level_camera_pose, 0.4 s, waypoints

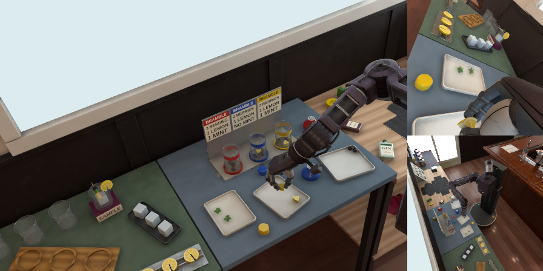R 99 874 769, 0 100 0, -99 0 12, 12, tips 13 25 105, 20 47 106, 5 52 105, -8 35 52, -18 33 47. Base. Camera 966, -9 64 76, 99 14 0
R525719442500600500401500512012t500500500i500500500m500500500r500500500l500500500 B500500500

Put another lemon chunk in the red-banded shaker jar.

R511706460501600500407501537000t501505499i499497499m500497499
